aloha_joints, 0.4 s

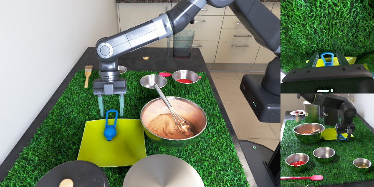R joints -16 66 42 21 70 -86, 739 204 38, -3 34 -94, -100 -9 0, 59. Torso joints 449. Camera 588 759 509, 7 -82 -57, -100 -7 -2
[-0.274, 1.153, 0.725, 0.361, 1.220, -1.505, 0.54, 0.449]

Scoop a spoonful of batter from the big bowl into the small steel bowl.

[-0.274, 1.152, 0.727, 0.360, 1.221, -1.505, 0.49, 0.449]
